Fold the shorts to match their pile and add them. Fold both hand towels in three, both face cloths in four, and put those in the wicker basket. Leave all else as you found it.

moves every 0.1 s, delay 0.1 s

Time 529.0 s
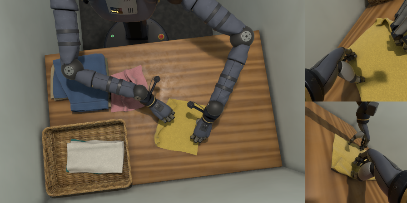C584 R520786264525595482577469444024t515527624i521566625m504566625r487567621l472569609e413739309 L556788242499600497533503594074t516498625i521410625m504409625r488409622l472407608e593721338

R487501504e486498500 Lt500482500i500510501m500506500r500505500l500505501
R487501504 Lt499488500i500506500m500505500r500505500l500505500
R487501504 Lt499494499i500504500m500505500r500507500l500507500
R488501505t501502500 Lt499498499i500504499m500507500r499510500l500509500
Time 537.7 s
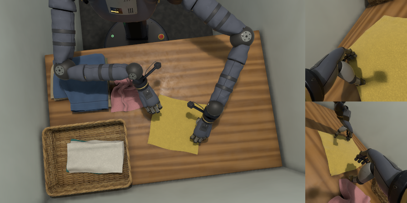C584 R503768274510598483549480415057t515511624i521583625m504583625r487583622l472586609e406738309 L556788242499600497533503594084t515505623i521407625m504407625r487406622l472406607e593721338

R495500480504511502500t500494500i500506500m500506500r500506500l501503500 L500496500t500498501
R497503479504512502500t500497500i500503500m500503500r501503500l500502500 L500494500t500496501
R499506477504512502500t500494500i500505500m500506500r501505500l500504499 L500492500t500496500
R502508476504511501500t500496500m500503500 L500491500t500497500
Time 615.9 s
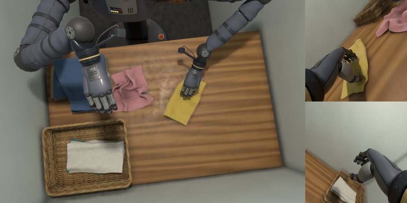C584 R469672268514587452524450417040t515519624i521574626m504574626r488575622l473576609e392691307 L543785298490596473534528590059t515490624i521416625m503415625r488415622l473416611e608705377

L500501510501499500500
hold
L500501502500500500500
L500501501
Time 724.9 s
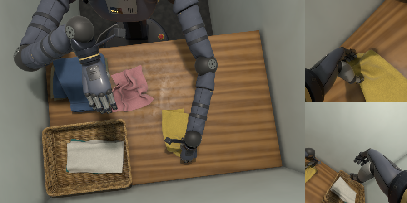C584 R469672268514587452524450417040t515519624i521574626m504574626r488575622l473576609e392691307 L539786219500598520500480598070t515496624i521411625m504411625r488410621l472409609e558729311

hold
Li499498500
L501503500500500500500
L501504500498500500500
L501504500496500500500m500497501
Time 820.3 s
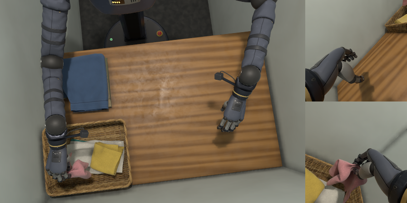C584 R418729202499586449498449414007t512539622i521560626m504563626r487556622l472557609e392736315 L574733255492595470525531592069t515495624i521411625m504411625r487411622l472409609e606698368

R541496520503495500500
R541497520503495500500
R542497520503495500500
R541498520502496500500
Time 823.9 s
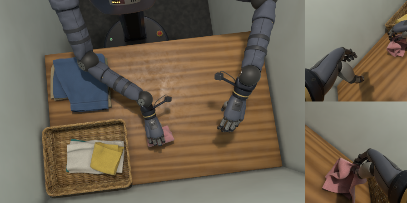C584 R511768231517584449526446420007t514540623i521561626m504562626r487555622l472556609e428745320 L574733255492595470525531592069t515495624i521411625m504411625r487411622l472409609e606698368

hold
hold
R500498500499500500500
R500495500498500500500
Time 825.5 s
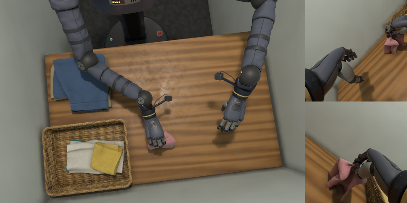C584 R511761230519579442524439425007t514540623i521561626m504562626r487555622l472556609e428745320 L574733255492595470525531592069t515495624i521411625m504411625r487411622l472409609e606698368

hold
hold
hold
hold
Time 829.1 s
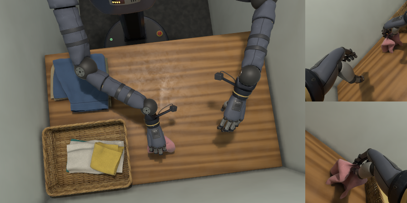C584 R512761222512587453521451415007t513539623i521560625m504562626r487555621l472556609e431728308 L574733255492595470525531592069t515495624i521411625m504411625r487411622l472409609e606698368

R506487481490500498500e508485494
R506493480490500498500m500494498e513485495
R505499481491500498500e514488499
R502504487492500498500e512496501
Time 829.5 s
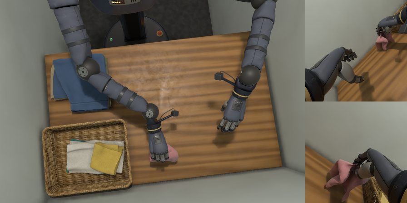C584 R514756213514579441519439423007t514539623i521560625m504562626r487555621l472556609e435723305 L574733255492595470525531592069t515495624i521411625m504411625r487411622l472409609e606698368

R500508496493500498500e506502503
R499514504e501505503
R498518509498500499500e497507503
R497519512
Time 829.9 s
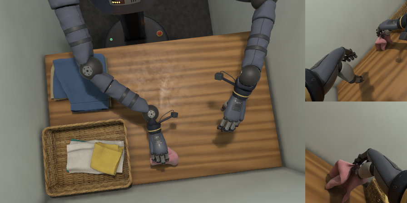C584 R515760212516574435518433428006t514540623i521560625m504562626r487555621l472556609e438722306 L574733255492595470525531592069t515495624i521411625m504411625r487411622l472409609e606698368

R496517514499500500500
R496515516
R495513517
R495511519
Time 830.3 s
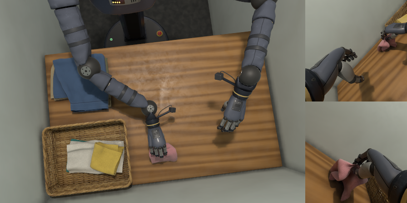C584 R513767218516573434518432429006t514540623i521560625m504562626r487555621l472556609e435727308 L574733255492595470525531592069t515495624i521411625m504411625r487411622l472409609e606698368

R494510519
R495510519
R495510519
R495509520
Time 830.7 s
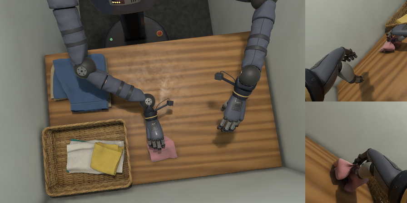C584 R511772226516573434518432429006t514540623i521560625m504562626r487555621l472556609e429732309 L574733255492595470525531592069t515495624i521411625m504411625r487411622l472409609e606698368

R495508520
R495508520
R495508521
R495507521
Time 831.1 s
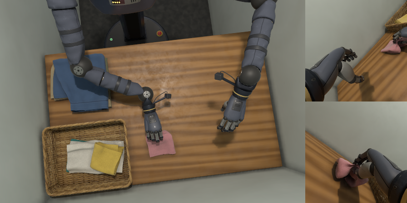C584 R509775235516573434518432429006t514540623i521560625m504562626r487555621l472556609e424736312 L574733255492595470525531592069t515495624i521411625m504411625r487411622l472409609e606698368

R495507520
R495507520
R495507520
R495506520e491506505
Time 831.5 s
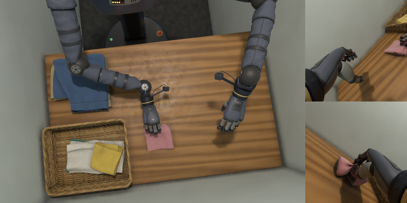C584 R507778244516573434518432429006t514540623i521560625m504562626r487555621l472556609e419740315 L574733255492595470525531592069t515495624i521411625m504411625r487411622l472409609e606698368

R495507521e491505505
R494507521e491506506
R495506520e492507506
R496505517e494506505
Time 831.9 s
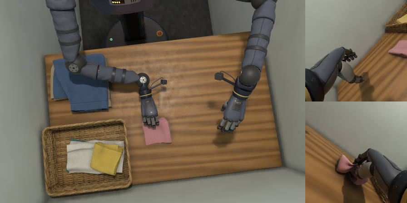C584 R505781253516573434518432429006t514540623i521560625m504562626r487555621l472556609e415743317 L574733255492595470525531592069t515495624i521411625m504411625r487411622l472409609e606698368

R497503512
R498501506
hold
hold
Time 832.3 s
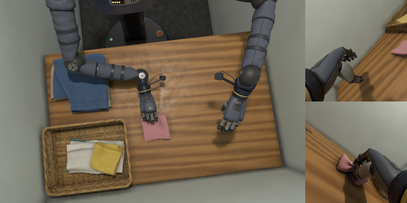C584 R503782257516573434518432429006t514540623i521560625m504562626r487555621l472556609e413745319 L574733255492595470525531592069t515495624i521411625m504411625r487411622l472409609e606698368

hold
R501499499t503511496i500491497m501495497l500501500
Rt502503499i500496498m501498498r500503500l500504500
R501499498t502492501i500504500m500503499r500510500l500509500
R500499498t501491502m500502500r500508500l501508500
R500498498t501485501i499510500m500508500r500510500l500509500
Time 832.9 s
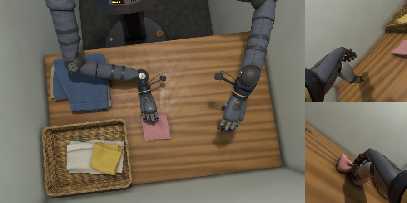C584 R504782256516573434518432429012t515536623i521562625m504563625r487561621l472562609e413745318 L574733255492595470525531592069t515495624i521411625m504411625r487411622l472409609e606698368

R500499498t500490501i500505500m500503500r500504500l500505500
R500499498t500491500i500508500m500507500r500508500l500509500
R500499498t500498500i500502500m500502500r500504500l500505500
R500499498t500495500i500506500m500506500r500507500l500508500
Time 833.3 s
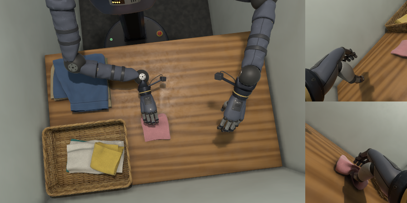C584 R504782256516573434518432429032t515523625i521570625m504569625r487569622l472571609e414745318 L574733255492595470525531592069t515495624i521411625m504411625r487411622l472409609e606698368

R500499499t500498500i500502500m500503500r500503500l500503500
R500498499t500496500i500504500m500505500r500505500l500504500
R501498498
Rm500502500
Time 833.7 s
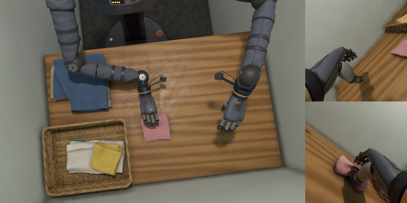C584 R504781255516573434518432429039t515520624i521574625m504574625r487575622l472576609e414744318 L574733255492595470525531592069t515495624i521411625m504411625r487411622l472409609e606698368

R500499498
hold
hold
hold
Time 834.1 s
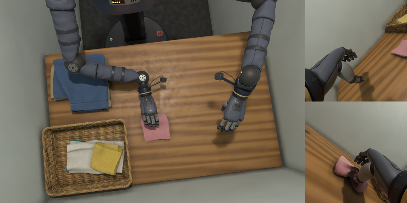C584 R504781254516573434518432429042t515519624i521575625m504576625r487576622l472577609e414744318 L574733255492595470525531592069t515495624i521411625m504411625r487411622l472409609e606698368

R500502500
R501503500
R501504498
R501505496
R502504494
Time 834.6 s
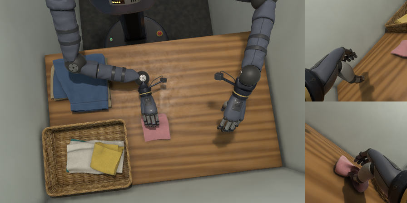C584 R504782254516573434518432429042t515519624i521575625m504576625r487576622l472577609e414744318 L574733255492595470525531592069t515495624i521411625m504411625r487411622l472409609e606698368

R502501493
R502499493
R502500493t500499500
R502500492
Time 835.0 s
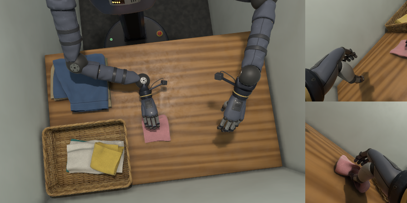C584 R505783251516573434518432429042t515519624i521575625m504576625r487576622l472577609e416744318 L574733255492595470525531592069t515495624i521411625m504411625r487411622l472409609e606698368

R502500492
R502500494
R501500496
hold
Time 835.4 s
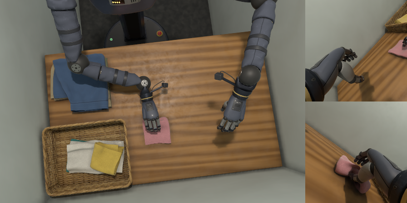C584 R506783248516573434518432429042t515518624i521575625m504576625r487576622l472577609e418743317 L574733255492595470525531592069t515495624i521411625m504411625r487411622l472409609e606698368

hold
hold
hold
R499499501503500500500t500499500i500501500m500501500r500501500l500502500
R498498502506500501500t500497500i500504500m500503500r500503500l500504500e496494495
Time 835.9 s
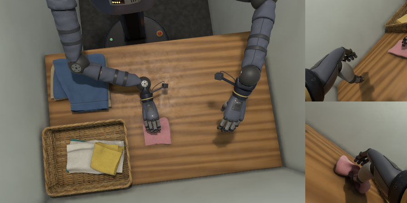C584 R506783248516574434518432428042t515518624i521575625m504576625r487576622l472577609e418743317 L574733255492595470525531592069t515495624i521411625m504411625r487411622l472409609e606698368

R497497503510500503500
R497497504513500504500t500497500i500504500m500503500r500503500l500503500
R498497504514500503500t500497500i500503500m500503500r500503500l500503500
R498497503514500503500t500496500i500503500m500503500r500503500l500503500
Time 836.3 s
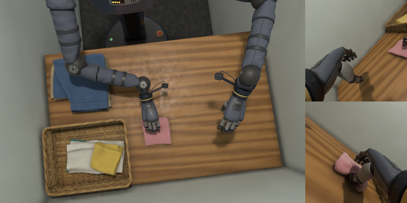C584 R505782249513584447520445419049t515515624i521579625m504579625r487579622l472582609e416741315 L574733255492595470525531592069t515495624i521411625m504411625r487411622l472409609e606698368

R499498501514500504500i500503500m500503500r500503500l500503500
R500498499514500504500t500497500i500503500m500503500r500503500l500503500
R500499498514500504500t501497500i500503500m500503500r500503500e505487490
R500499498514500503500t501496500i500503500m500504500r500503500l501503500
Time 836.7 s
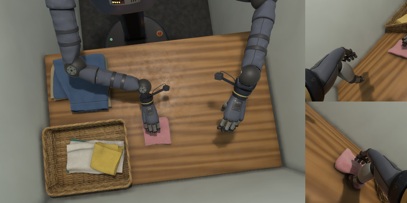C584 R505782250508593465522464409056t514511624i521583625m504582625r487583622l472586609e417737312 L574733255492595470525531592069t515495624i521411625m504411625r487411622l472409609e606698368

R500500498514500503500r500503500
R500500498514500504500t500497500i500503500m500503500r500503500l500503500
R500499497514500504500t500498500m500502500
R500500498514500503500l500501500
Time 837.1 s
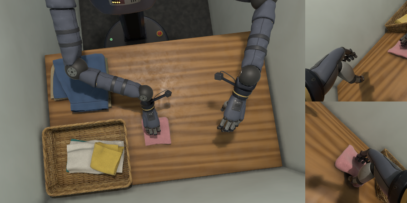C584 R504782250503599486524485404064t515508624i521586625m504586625r487587622l472589609e420732308 L574733255492595470525531592069t515495624i521411625m504411625r487411622l472409609e606698368

R500502497514500503500
R500504498514500503500
R500503498511500503500
R501502499508500502500
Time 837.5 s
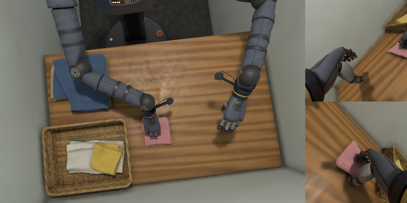C584 R504783250499600506524507403065t515507624i521587625m504587625r487587622l472590609e425729307 L574733255492595470525531592069t515495624i521411625m504411625r487411622l472409609e606698368

R500502499504500501500
hold
Rr501501500
hold
R500501501i500501500
R498501506
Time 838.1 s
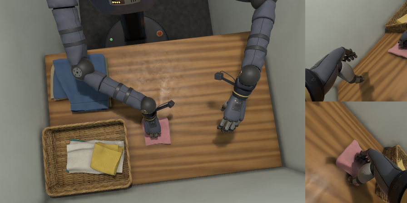C584 R504784250497599511524511404065t515507624i521587625m504587625r488588621l472590609e428727306 L574733255492595470525531592069t515495624i521411625m504411625r487411622l472409609e606698368

R496501512e490501500
R494501518
R492501523
R491501526
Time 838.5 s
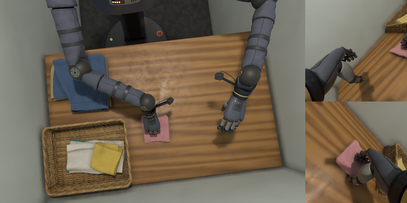C584 R503784254498599511524511404066t515507624i521588625m504588625r488588621l472590609e424728306 L574733255492595470525531592069t515495624i521411625m504411625r487411622l472409609e606698368

R491501526r499500500
R491501526i500499500m501499500
R492501526
R491501526e486505503
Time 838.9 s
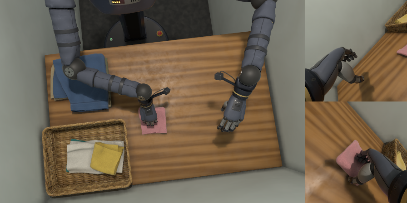C584 R500784265498599511524511403066t515507624i521588625m504588625r487588621l472590609e417732308 L574733255492595470525531592069t515495624i521411625m504411625r487411622l472409609e606698368

R491501526m500499500
R491501525
R492501526
R492501526
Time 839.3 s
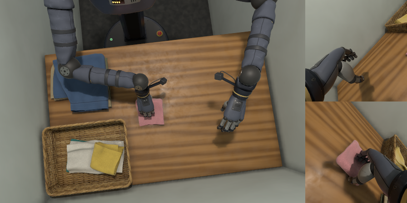C584 R496784276498599511524511403066t515507624i521588625m504588625r487588621l472590609e411734310 L574733255492595470525531592069t515495624i521411625m504411625r487411622l472409609e606698368

R491501526r500499500
R491501526
R492500525e491503503
R493501520i500499500r501500500
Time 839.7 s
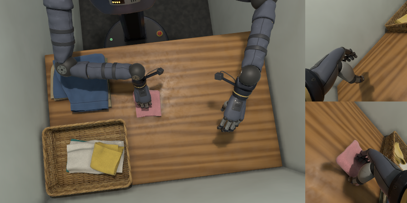C584 R493784287498599511524511403066t515507624i521588625m504588625r487588621l472590609e407738313 L574733255492595470525531592069t515495624i521411625m504411625r487411622l472409609e606698368

R495501514
R497501508
Rm499499500
hold
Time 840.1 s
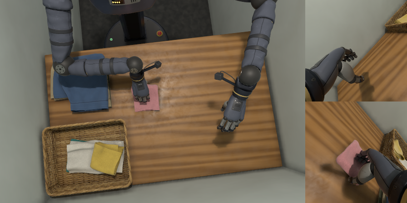C584 R490784294498599511524511404066t515507624i521587625m504587625r488588621l472590609e404738314 L574733255492595470525531592069t515495624i521411625m504411625r487411622l472409609e606698368

hold
R500493500r499500501 L497501500
R500484500 L494501501
R500474500 L490502502
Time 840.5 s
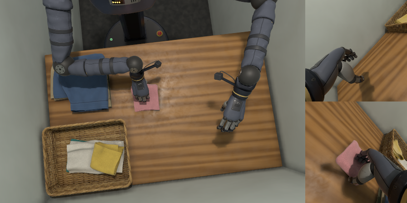C584 R490782294497599511524511404065t515507624i521587625m504587625r488588622l472590609e404738314 L573733255492595470525531592069t515495624i521411625m504411625r487411622l472409609e606698368

R500467499r500500499 L487503502
R497464496497499499500m501501500 L484505502
R494466492494498498500e493484491 L483506502
R490469486493498498500 L481507502500499500500
